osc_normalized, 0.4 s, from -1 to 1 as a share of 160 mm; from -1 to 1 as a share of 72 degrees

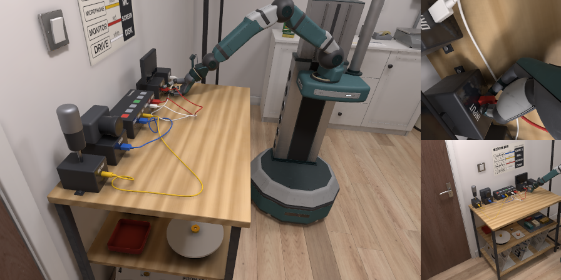R 275 -737 39, 38 -92 -6, -13 1 -99, 0, tips 12 36 123, 16 56 125, 7 45 63. Base. Camera 1381 -428 525, -83 -7 -55, -11 99 5

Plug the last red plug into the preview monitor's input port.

[0.005, -0.013, -0.016, 0.000, 0.000, 0.000, 1.00, 0.000, 0.000, 0.000, 0.000, 0.000, 0.000, 0.000, 0.000, 0.000, 0.000, 0.000, 0.000]
